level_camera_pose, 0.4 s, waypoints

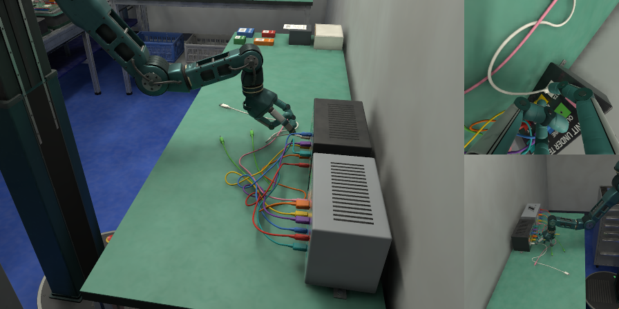R 160 574 988, 71 69 -12, 68 -72 -12, 33, tips 0 29 106, 19 11 152, -19 11 152. Base. Camera 1488, -1 56 83, 100 1 0
R540644497571569488568428488033t500500500i500500500m500500500 B500500500

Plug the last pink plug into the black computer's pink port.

R540634515571568520566427519032
